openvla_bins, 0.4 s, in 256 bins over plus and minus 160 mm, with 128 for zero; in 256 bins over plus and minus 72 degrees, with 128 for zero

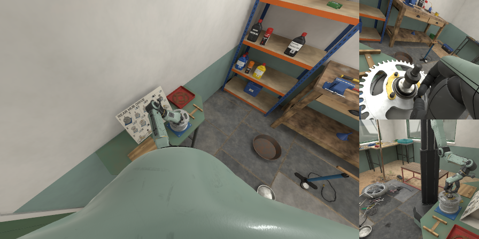R -26 11 999, 10 40 91, 99 7 -14, 0, tips 22 42 128, 24 70 131, 8 52 85, -13 48 76. Base. Head -3 58. Camera 992, 0 -53 -85

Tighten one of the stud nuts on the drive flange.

126 128 128 128 151 164 0 128 128 128 129 127 129 128 128 123 128 129 124 128 128 128 128 128
